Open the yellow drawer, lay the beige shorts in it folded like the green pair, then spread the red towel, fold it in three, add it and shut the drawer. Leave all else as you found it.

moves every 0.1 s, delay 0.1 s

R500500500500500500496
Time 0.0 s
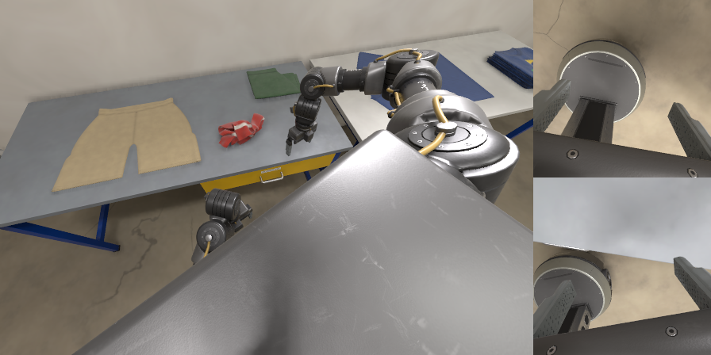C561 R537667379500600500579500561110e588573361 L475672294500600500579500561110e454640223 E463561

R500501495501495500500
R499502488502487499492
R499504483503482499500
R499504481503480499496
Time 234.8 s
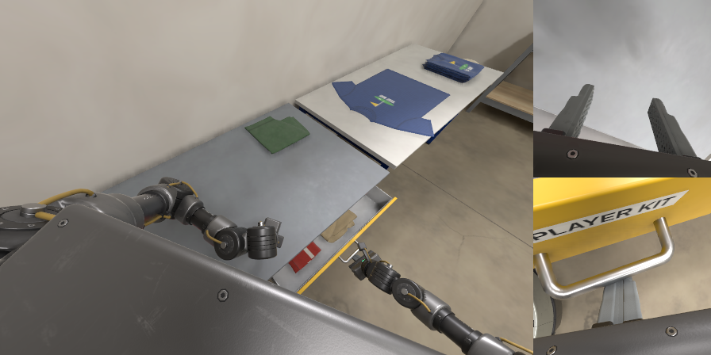C555 R597720303500587550582472549000e624625220 L508669308515591540532458585062e432623318 E520554

R486499516e491505513
R486498516
R486498516
R487498516
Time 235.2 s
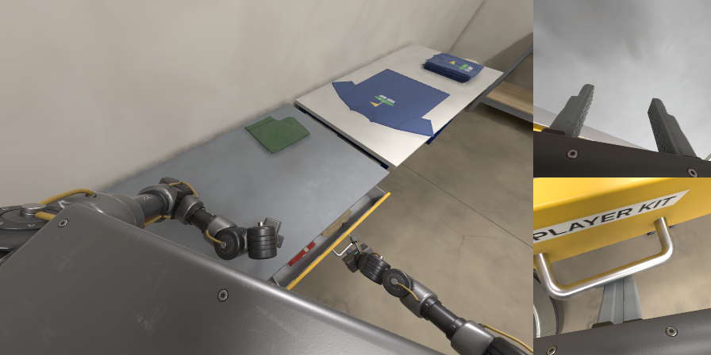C555 R591720309500587550582472549000e621627226 L508669308515591540532458585062e432623319 E520554

R488499514
R489499513
R490499512
R491499511
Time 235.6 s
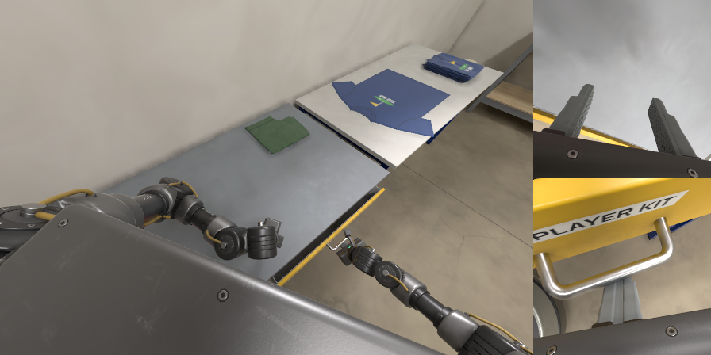C555 R587720315499586550582472549000e617629230 L508669308515591540532458585062e432623319 E520554

R492499509
R493499509
R494499507
R494499507
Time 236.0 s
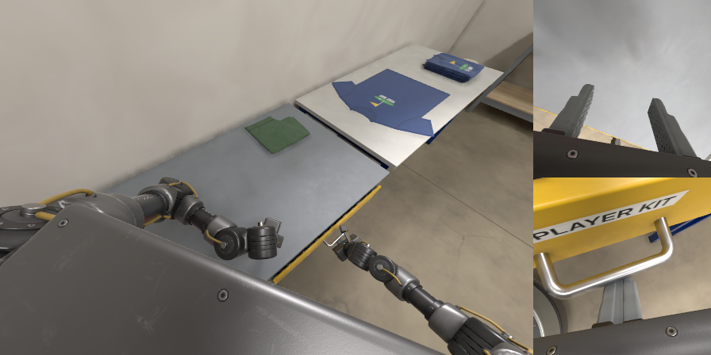C555 R584720318499586550582472549000e614630233 L508669308515591540532458585062e432623318 E520554

R495499506
R496499505
hold
hold
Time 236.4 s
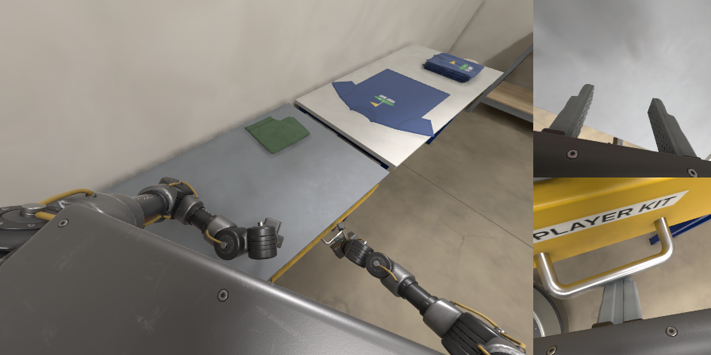C555 R582720321499586550582472549000e613631235 L508669308515591540532458585062e432623318 E520554

hold
R498500501
R497500502
R497500503
R497500503
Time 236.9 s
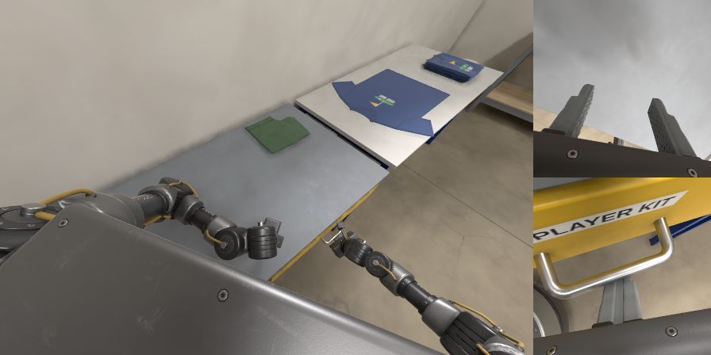C555 R582720321499586550583472549000e612631236 L508669308515591540532458585062e432623319 E520554

R497500503
R497500503
R497500503
R497500503
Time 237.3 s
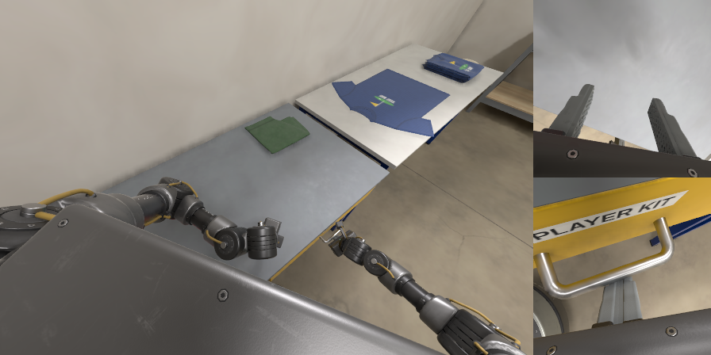C555 R581720322499586550583472549000e611631237 L508669308515591540532458585062e432623319 E520554

R497500503
R496500504
hold
hold
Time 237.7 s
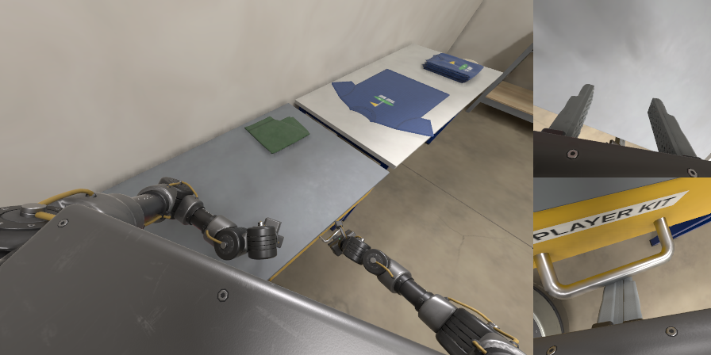C555 R580720323499587550582472549000e611631237 L508669308515591540532458585062e432623319 E520554

R497500503
R498499501
R500499499
R503499495
R506499492
R508500489500500500517 L500500499500500500506
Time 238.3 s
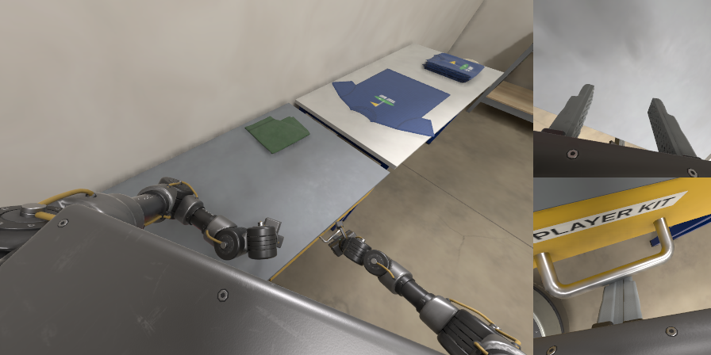C555 R581720322499586550582472549000e612631236 L508669308515591540532458585062e432623318 E520554

R509497486500500500500
R510494482499500499533 L500500500500500500512
R511490478498500498500 L500499500
R511488476498500498528 L500499500500500500506
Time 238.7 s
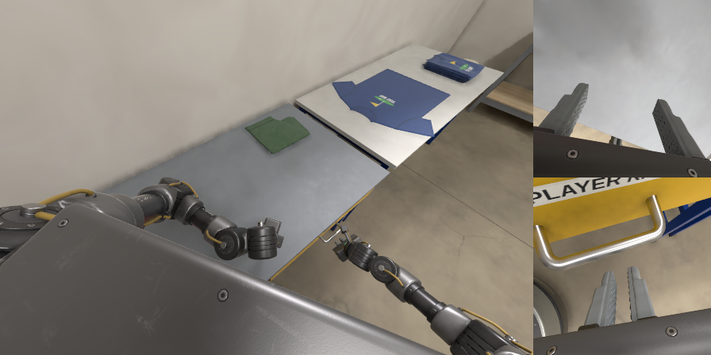C555 R585719316500587550582472549022e616630231 L508669308515591539532458585074e432623318 E520554

R511486474498500498500e520489482 L500498500
R510485475498500499515 L500498500500500500506
R509484477498500499500 L500498500
R508485478497500498512 L500498500500500500506
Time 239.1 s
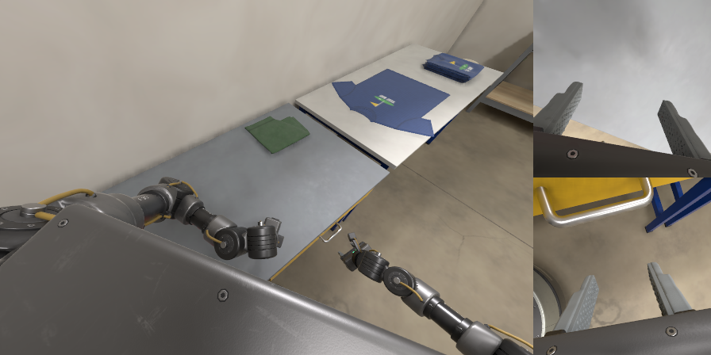C555 R589713306502588548582471550062e624625223 L508669308515591539532458585086e432623319 E520554

R507485479497500498500 L500498500
R507484481497500498512 L500497500500500500506
R507483481497500498500 L500497500
R506483481497500498512 L500497500500500500506
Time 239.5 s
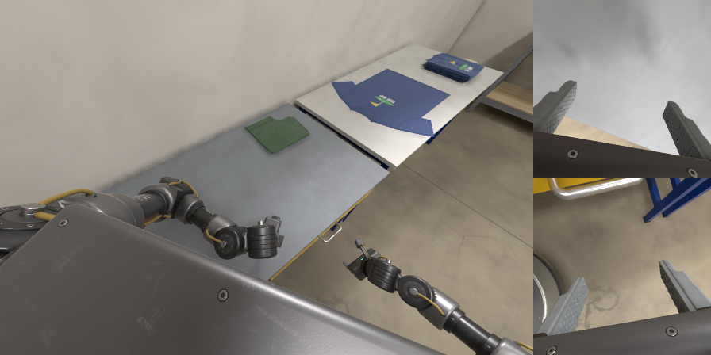C555 R592706297504590544581471551086e630621217 L508668308515591539532458585098e432623319 E520554

R505483481498500498500 L500497500
R505481482498500498512 L499496500500500500506
R505480482497500497500 L499496500
R504482484497500498500 L500497500
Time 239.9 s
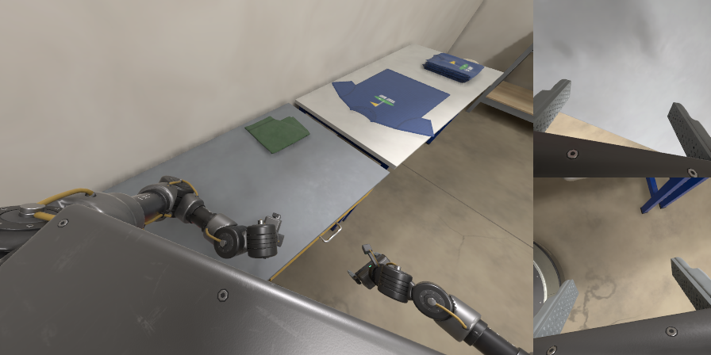C555 R595698289507591541580470552110e635616212 L508666308515591539532458585110e432622319 E520554

R502489490
hold
hold
hold
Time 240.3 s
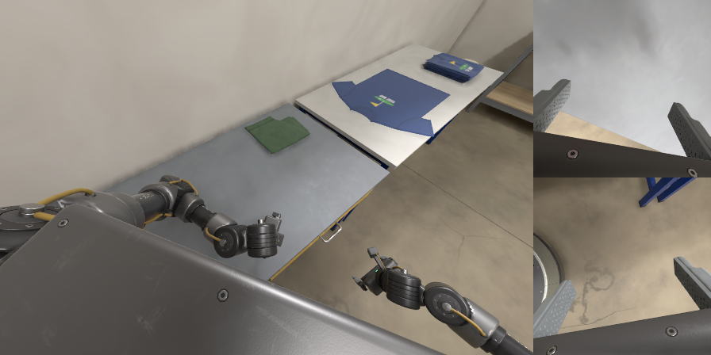C555 R596693285509592539580470553110e637613210 L508665308515591539532458585110e433622320 E520554

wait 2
R499500500 L499499500
hold
L499500500
hold
